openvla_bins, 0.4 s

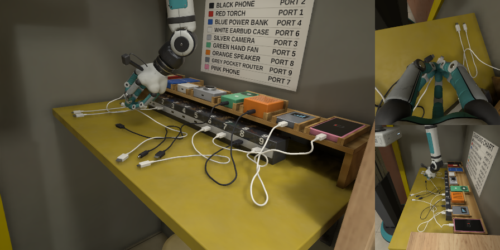R -177 -69 814, -66 63 40, 46 -9 89, 7, tips 0 -11 145, 8 -2 144, 9 10 146, -3 9 145, -10 -4 145. Base. Camera 300, 5 -94 -34

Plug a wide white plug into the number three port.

135 133 101 131 74 109 0 128 128 128 128 128 128 128 128 128 128 128 128 128 128 128 128 128 128
